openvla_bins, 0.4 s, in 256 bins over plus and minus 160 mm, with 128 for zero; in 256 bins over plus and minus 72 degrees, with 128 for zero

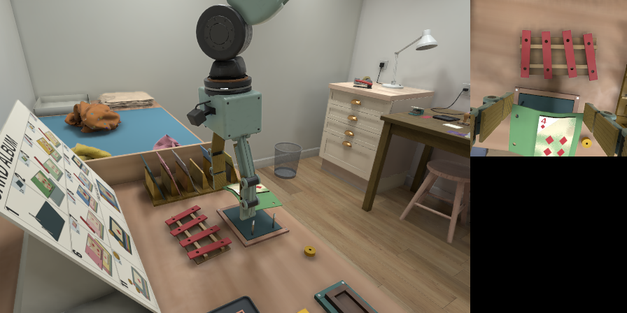R -6 88 622, 3 90 44, -48 -37 80, 122. Base. Camera 1218, 3 -92 -40

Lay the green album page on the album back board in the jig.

129 135 128 129 129 126 177 128 128 128
